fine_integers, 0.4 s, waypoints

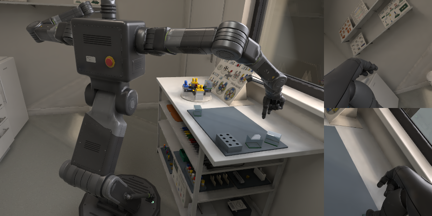R 200 -714 955, 0 1 -100, 94 -34 0, 34, tips 15 13 124, 15 80 125, 7 43 74, -10 40 66, -21 39 59. L 375 500 1274, 33 47 -82, -47 -67 -57, 96, tips 15 12 123, 21 -106 124, 4 -106 125, -13 -107 122, -28 -104 102. Base. Camera -824 -608 1367, 84 35 -41, 40 -91 4
20031,-71443,95514,-25656,-18044,-62,3426,1517,1270,12409,1463,8046,12512,665,4345,7399,-982,4046,6588,-2146,3877,5908,37467,49963,127402,-24331,7663,-2436,9600,1508,1199,12309,2108,-10566,12423,399,-10620,12530,-1252,-10689,12155,-2812,-10438,10221,0,0,0

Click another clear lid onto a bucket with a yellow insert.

14582,-76284,91081,-24729,-19365,-121,3487,1524,1279,12411,1460,8041,12514,666,4431,7325,-990,4018,6561,-2083,3901,5837,37538,49904,127366,-24324,7663,-2418,9600,1508,1198,12309,2108,-10566,12424,399,-10620,12530,-1252,-10689,12155,-2812,-10438,10221,5,-3,2
